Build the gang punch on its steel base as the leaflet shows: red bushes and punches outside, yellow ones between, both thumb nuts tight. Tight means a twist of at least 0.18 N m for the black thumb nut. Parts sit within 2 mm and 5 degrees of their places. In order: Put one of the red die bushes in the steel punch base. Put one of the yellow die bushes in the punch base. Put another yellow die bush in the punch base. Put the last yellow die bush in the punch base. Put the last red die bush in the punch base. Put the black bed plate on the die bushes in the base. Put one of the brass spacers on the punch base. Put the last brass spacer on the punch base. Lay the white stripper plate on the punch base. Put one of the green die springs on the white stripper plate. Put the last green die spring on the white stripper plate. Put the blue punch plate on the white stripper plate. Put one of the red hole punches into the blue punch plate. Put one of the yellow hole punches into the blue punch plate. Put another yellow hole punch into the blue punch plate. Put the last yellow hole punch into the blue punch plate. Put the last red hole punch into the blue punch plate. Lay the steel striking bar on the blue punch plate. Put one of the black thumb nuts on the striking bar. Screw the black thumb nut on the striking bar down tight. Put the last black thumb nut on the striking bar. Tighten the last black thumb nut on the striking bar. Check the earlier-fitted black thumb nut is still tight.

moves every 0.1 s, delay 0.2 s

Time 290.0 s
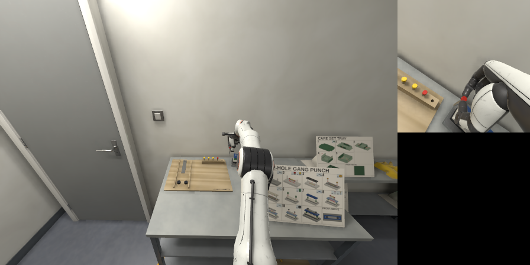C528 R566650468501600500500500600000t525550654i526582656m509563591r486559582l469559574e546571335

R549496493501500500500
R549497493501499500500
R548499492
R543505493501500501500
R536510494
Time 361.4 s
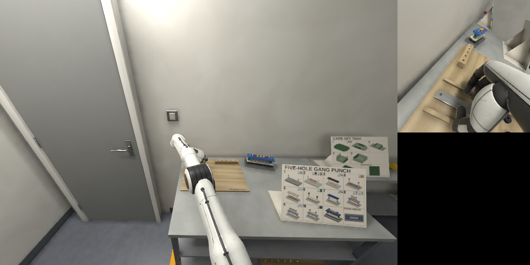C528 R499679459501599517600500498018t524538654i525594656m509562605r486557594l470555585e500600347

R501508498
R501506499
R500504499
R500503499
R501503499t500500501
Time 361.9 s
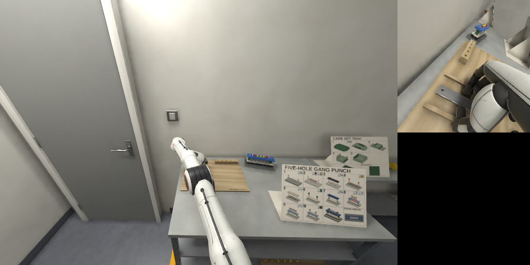C528 R499685458501599517600499498018t524538654i525594656m509562605r486557594l470555585e500602348

R501504499
hold
hold
Rt500499502
hold
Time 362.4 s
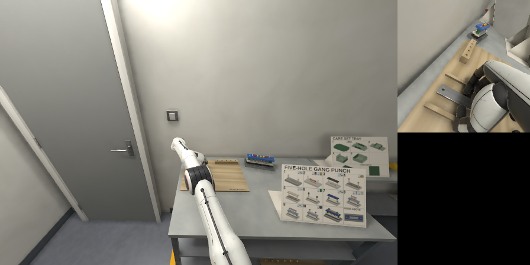C528 R499686459500598517600501498017t524540654i525594656m509562605r486557594l470555585e500602348

Rt500502501i500497500
Rt500504500i500495500
Ri500495500
Ri500495500
Rt500502501i500495500
Rt500502501i500501500
Rt500503501i500502500
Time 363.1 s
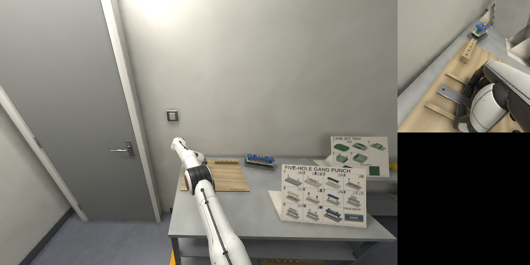C528 R499686459500599517600501498011t524543654i525589657m509562605r486557594l470555585e500603348

Rt500502499i501496498r500500499
Rt500502499i501493498m500500497r500500497l500501498
Rt500503498m500500496r500501496l500501497
Ri501494498m500500496r500501496l500501497
Rt501506498i501494498m500500496r500501497l500501497
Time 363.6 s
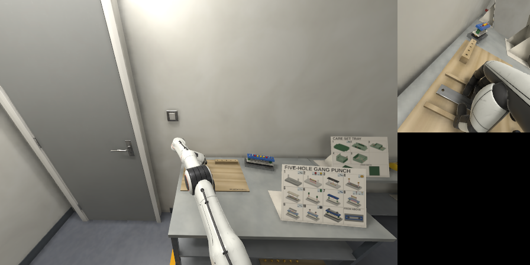C528 R499686459500599517600500498009t525544654i525587656m509562603r486557592l470556583e500603348

Ri501493498r500500498
Rt501507498m500500498r500500498l501500498
Rt500508497i501492497m500500498
hold
R501502498t501509497i502491496r499501498l500500499
R501500498
R501498498t501511496i502490495m500500498l500501498
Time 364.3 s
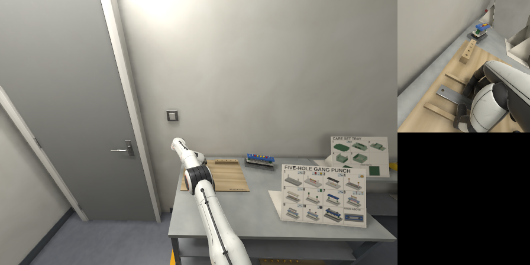C528 R499686459500599517600500498010t524544654i525587656m509562597r486558587l470557579e500603348

R501495499t500512496i501489495r500501499
R501490499i502488495r500501499
R500485499t501513495m500501498r500501498l501500498
R500481499t502514494i502487494m500501497r500501497
R501479499
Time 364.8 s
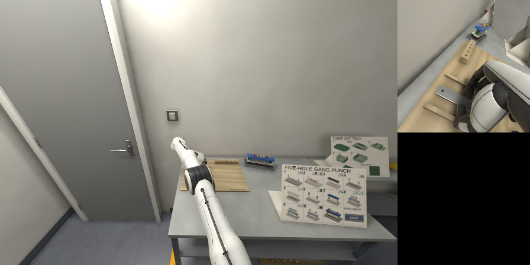C528 R499684458501599517600500498009t524544655i525586657m509562595r486559585l469558577e500602347

R501480499t502515493i502486493
R501486499t502516493l500501500
R501493498i503485492
Rt502517493i503484492l500500499
hold
